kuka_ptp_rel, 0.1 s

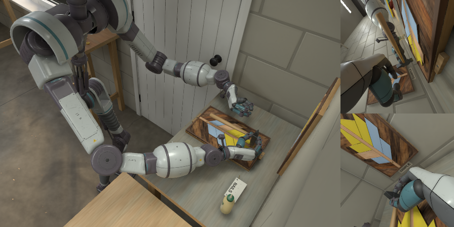R joints 57 22 -66 69 20 0 124, 859 95 957, 19 98 -11, 97 -21 -13, 17, tips 30 38 154, 33 73 154, 8 77 155. L joints 26 27 -9 90 101 -35 -148, 812 234 993, 99 -9 -12, 8 99 -15, 6, tips 24 -39 133, 26 -77 135, 9 -54 92. Torso joints 557. Base. Camera 787 -750 1897, -27 63 -73, 90 43 3

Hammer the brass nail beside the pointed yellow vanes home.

R: PTP_REL {A1 0.22, A2 1.35, A3 0.03, A4 2.05, A5 0.51, A6 -0.96, A7 0.15}
R: GRIP(2.3)
L: PTP_REL {A1 -0.07, A2 0.06, A3 0.23, A4 -0.12, A5 0.22, A6 -0.24, A7 -0.23}
L: GRIP(5.9)
